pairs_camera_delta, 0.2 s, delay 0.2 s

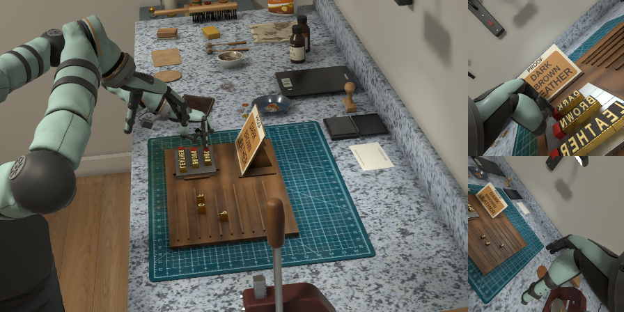R -141 -58 1399, 6 87 49, 96 -19 20, 81, tips 13 -10 103, 18 89 104, 3 90 105. L -71 -28 1895, 36 85 38, -93 36 9, 0, tips 18 -37 68, 15 -40 105, 5 -37 63. Base. Camera 952, -6 -87 -49

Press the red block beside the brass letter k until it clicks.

R: position x=+0 y=+0 z=+0 rotation rx=+0.1 ry=+0.0 rz=+0.0 | L: position x=-1 y=+2 z=+1 thumb thumb_x=+0 thumb_y=+0 thumb_z=+0 index index_x=+0 index_y=+1 index_z=+0 middle middle_x=+0 middle_y=+0 middle_z=+0 | base forward=+0 left=+0 turn_left=+0.0
